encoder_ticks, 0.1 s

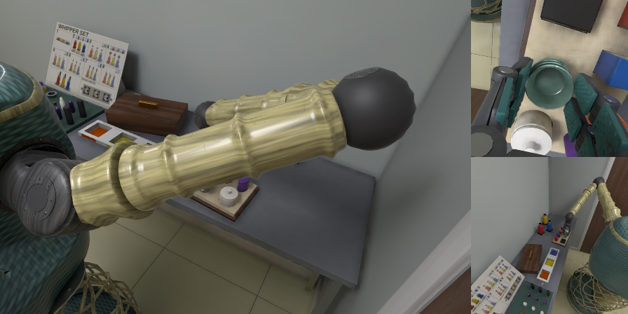R joints 141 54 28 140 -85 -57 -18, 482 -256 82, 2 1 -100, 100 -4 1, 48. Torso joints 636. Base. Camera -137 -627 765, 71 32 -63, 48 -87 10
3647,2659,2366,3643,1082,1395,1842,48,636,0,0,2048

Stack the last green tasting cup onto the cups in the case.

3647,2659,2366,3643,1082,1396,1842,64,636,0,0,2048
